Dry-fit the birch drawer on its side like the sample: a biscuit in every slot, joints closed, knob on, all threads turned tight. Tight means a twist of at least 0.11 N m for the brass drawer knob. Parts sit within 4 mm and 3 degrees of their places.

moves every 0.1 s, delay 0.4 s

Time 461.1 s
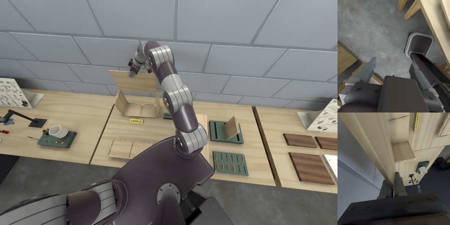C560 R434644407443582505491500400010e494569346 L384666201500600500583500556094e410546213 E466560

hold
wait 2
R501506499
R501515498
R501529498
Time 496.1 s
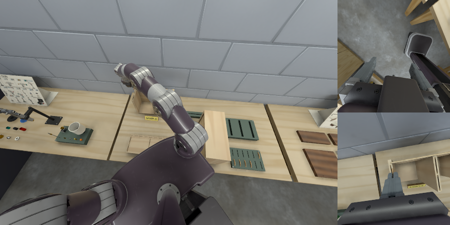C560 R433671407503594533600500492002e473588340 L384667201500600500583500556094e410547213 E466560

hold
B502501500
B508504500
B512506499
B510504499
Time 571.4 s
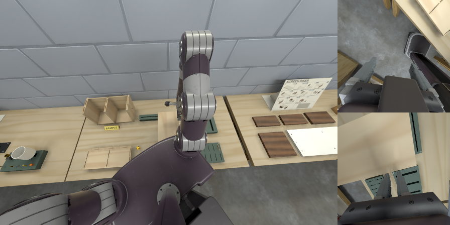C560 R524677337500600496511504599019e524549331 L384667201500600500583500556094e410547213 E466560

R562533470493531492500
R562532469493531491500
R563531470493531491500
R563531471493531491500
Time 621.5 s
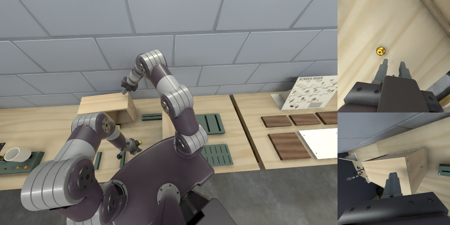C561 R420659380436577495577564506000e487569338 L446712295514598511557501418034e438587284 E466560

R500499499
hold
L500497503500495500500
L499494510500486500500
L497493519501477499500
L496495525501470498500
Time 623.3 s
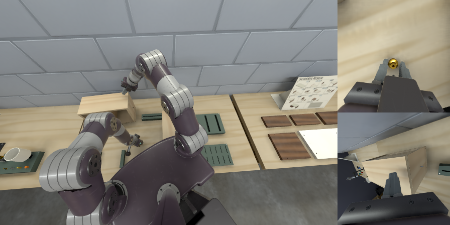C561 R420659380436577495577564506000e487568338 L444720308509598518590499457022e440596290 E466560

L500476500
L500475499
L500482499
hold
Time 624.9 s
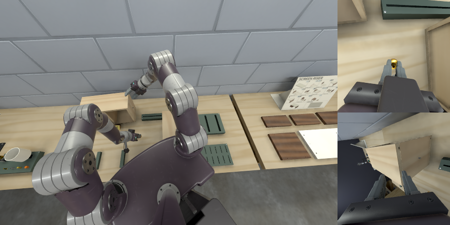C560 R433660371421557478557582509044e496572344 L445704318530588536595477477015e428585292 E466560

R523515485495494517500 L498468533504489457500
R512508491497497509500 L498470530502493457500
L497472528501496460500
L497478521501498468500
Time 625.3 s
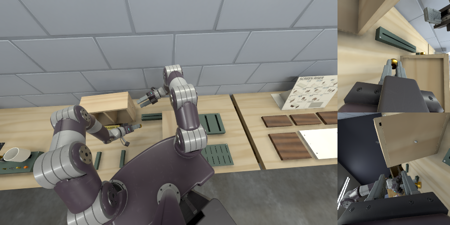C561 R450671361412516456516599504044e507599356 L445692333558558557572431497015e414591292 E466560

L498484514501499478500
L499491507501499488500
hold
hold
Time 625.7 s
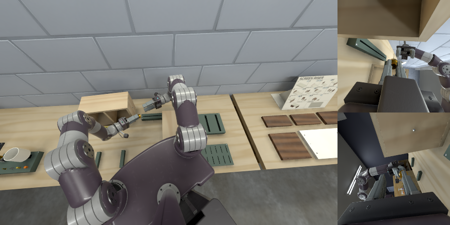C561 R456676357413500451500600500044e511612357 L445680346574516566521402501015e409604294 E466560

hold
hold
hold
hold
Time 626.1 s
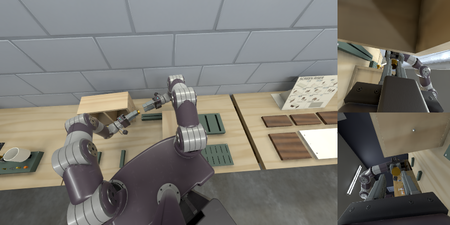C561 R456676357413500451500600500044e511612357 L444676351575500566500400500015e409611295 E466560

R490502492500499500500
R480505485
R476504484
R480501487500500501500
R489499492
R497499496
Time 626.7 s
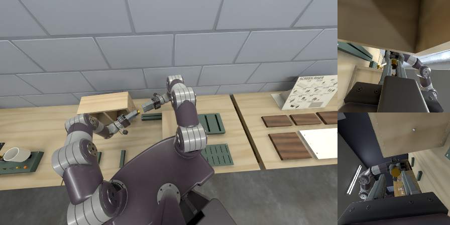C561 R452677354413500450500600500044e507613356 L444676351575500567500400500015e409611295 E466560

R500499499
R500499499500500500496
R500499499
R500499499500500500496
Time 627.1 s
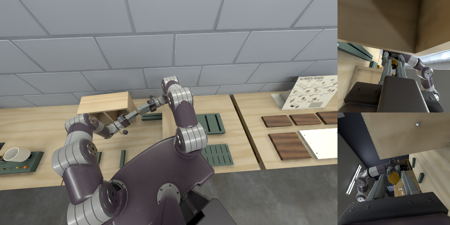C561 R447677351413499450499600499044e504613355 L444676351575500567500400500015e409611295 E466560

hold
R500499499501500500496
hold
R500499498500500500496
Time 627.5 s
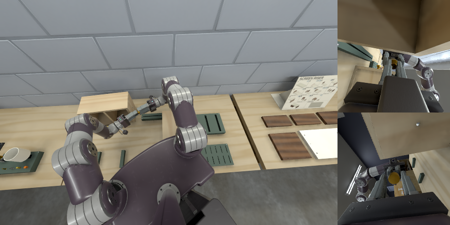C561 R446677351413499450499600499036e503613355 L444676351575500567500400500015e409611295 E466560

hold
R500499499500500500496
hold
hold
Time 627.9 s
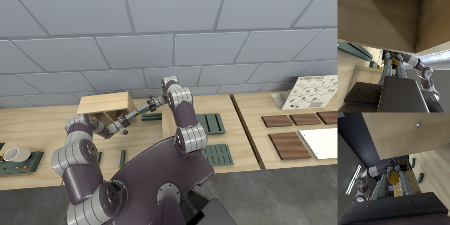C561 R446677351413500450500600500029e503613355 L444676351575500566500400500015e409611295 E466560

hold
L500499499500500500519
hold
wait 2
R506499503 L493499492
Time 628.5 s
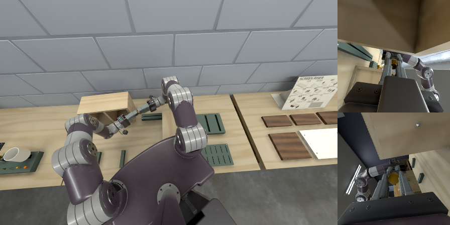C561 R446677351413500450500600500029e503613355 L444676351575500567500400500016e409611295 E466560

R517500510500501500500 L479499480
R520506519500505500500 L470498472
R514516526500511500500 L470498471
R506527534500517500500 L478499479
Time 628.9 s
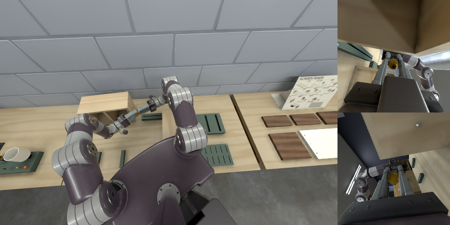C561 R446678352413500450500600500029e503613355 L444676351575500566500400500034e409611295 E466560

R499536540500523500500 L490500489
R492536539500524500500
R487528530500520499500
R481518518500514499500 L500499499
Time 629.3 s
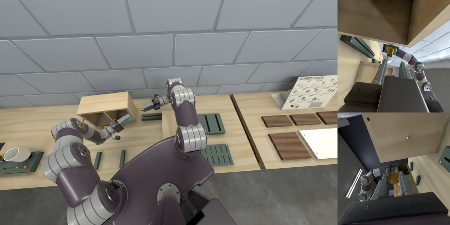C561 R453684363407499462499600500029e512621357 L432676340574500567500400500034e398610288 E466560

R476508506
R479502500500503500500
R489499498
hold
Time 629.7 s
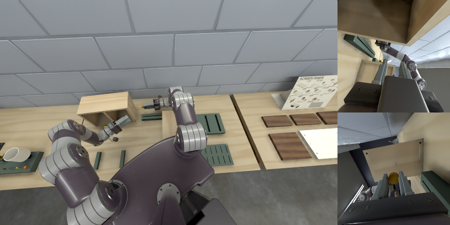C561 R449696375401500486500600500029e512632355 L431676339575501567500400501034e397610287 E466560

hold
hold
hold
hold
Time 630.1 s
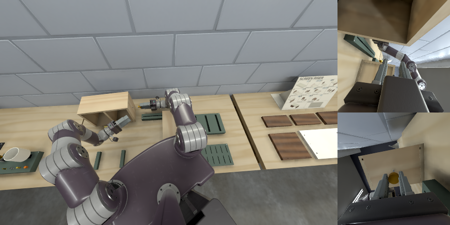C561 R443697376400500491500600500029e508634353 L431676339575500566500400500034e398610287 E466560

hold
R489498496500497500500
R478497493500495501500
R477497493
R484498495500499500500
R492498497
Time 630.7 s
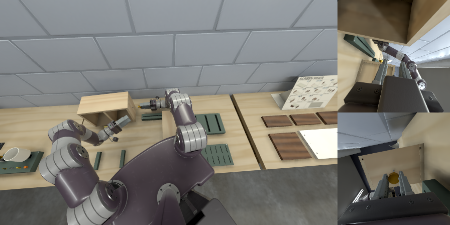C561 R443697376400500491500600500029e507634353 L431676339575500566500400500034e398610287 E466560

hold
hold
hold
hold
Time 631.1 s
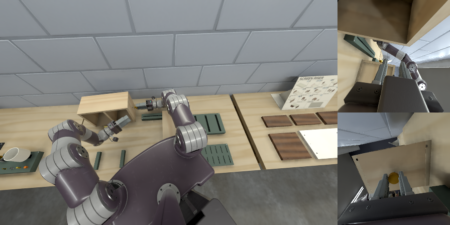C561 R435697374401499486500600499029e502635352 L431676339575500566500400500034e398610287 E466560

R500499499
R499499499
R498499499
R497499499
R497499498
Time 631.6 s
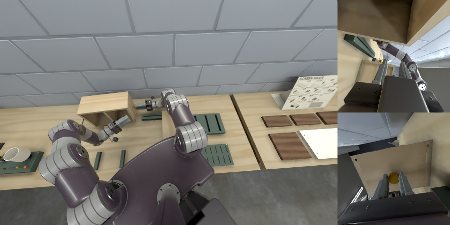C561 R434697374401500486500600499029e501635352 L431676339575500566500400500034e398610287 E466560

R497498498
hold
R498498499
hold
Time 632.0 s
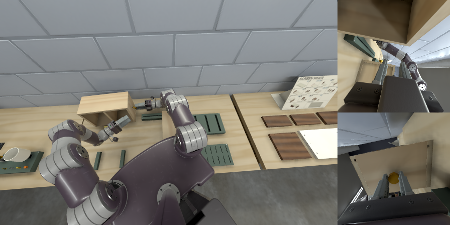C561 R433697374401500486500600499029e501635351 L431676339575500566500400500034e397610287 E466560

R498498499
R500498499
hold
hold
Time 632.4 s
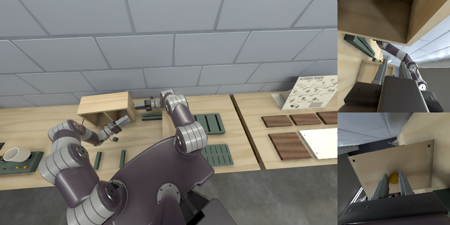C561 R432697373401500486500600499029e500635351 L431676339575500566500400500034e398610287 E466560

hold
hold
hold
R500499499476500497500
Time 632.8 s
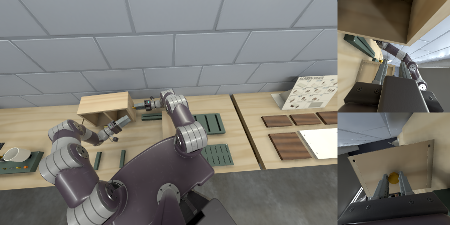C561 R432697373401500486500600499029e500635351 L431676339575500566500400500034e398610287 E466560

R500499499451500494500
R500499499440500492500
R500499499440500492500
R500498499439500492500
R500498499443500492500
R500498499464500495500
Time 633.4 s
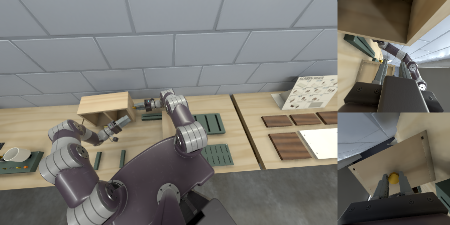C561 R432697374401500486505594467029e500635352 L431676339575500566500400500034e397610287 E466560

R500498499486500499500
hold
hold
hold
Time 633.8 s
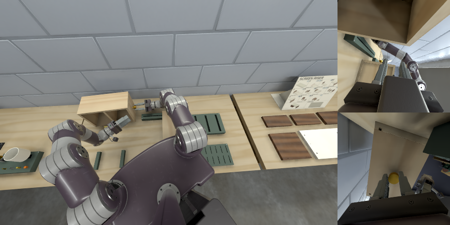C561 R432697373401500486513535407029e500635353 L431676339575500566500400500034e398610287 E466560

hold
R500498499502500500510
R500498499507500501509
R501499498523500504500
R501499499540500506500
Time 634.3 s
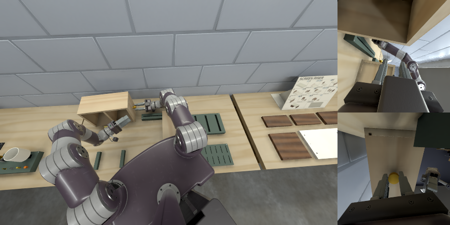C561 R432697373401500486514523404029e500635353 L431676339575500566500400500034e398610287 E466560

R501499500550500507500
R500498500554500508500
R500498499555500508500
R500498499555501508500
